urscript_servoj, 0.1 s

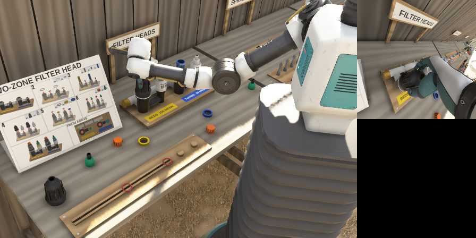R joints 42 -2 54 -39 -98 89, 565 -316 169, -1 1 -100, -5 -100 -1, 58, tips 15 10 125, 24 83 126, 7 84 126, -10 41 57, -22 41 51. Torso joints 460. Base. Camera 347 858 987, 4 -76 -65, -99 -11 6
servoj([0.7314, -0.0397, 0.9498, -0.6767, -1.7075, 1.5562])
rq_move(100)
set_thumb([0.015, 0.010, 0.125])
set_index([0.024, 0.083, 0.126])
set_middle([0.007, 0.084, 0.126])
set_ring([-0.010, 0.041, 0.057])
set_little([-0.022, 0.041, 0.051])
set_torso([0.460])
set_base([0.000, 0.000, 0.0000])

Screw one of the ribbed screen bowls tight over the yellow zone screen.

servoj([0.5760, -0.0219, 1.2289, -0.6164, -1.5340, 1.1122])
rq_move(102)
set_index([0.024, 0.083, 0.125])
set_middle([0.007, 0.083, 0.126])
set_ring([-0.010, 0.041, 0.062])
set_little([-0.021, 0.040, 0.055])
set_base([0.000, 0.000, -0.0002])
